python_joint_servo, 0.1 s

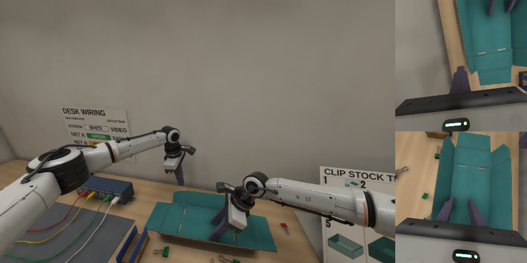R joints 88 20 -105 82 -74 52 -36, 494 33 19, -1 44 -90, 100 2 0, 43. L joints 89 28 -91 60 91 -80 -58, 628 204 84, 13 -9 -99, -99 -1 -13, 0. Torso joints 302. Base. Camera 158 20 532, 91 20 -35, 22 -98 0
right.servo_j([1.537, 0.347, -1.836, 1.437, -1.292, 0.902, -0.621])
right.gripper.move(0.043)
left.servo_j([1.561, 0.489, -1.582, 1.047, 1.580, -1.401, -1.006])
left.gripper.move(0.000)
torso.move(0.302)
base.move(0.000, 0.000, 0.000)

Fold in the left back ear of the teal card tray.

right.servo_j([1.518, 0.335, -1.849, 1.417, -1.308, 0.885, -0.622])
right.gripper.move(0.044)
left.servo_j([1.548, 0.536, -1.579, 1.084, 1.537, -1.330, -1.014])
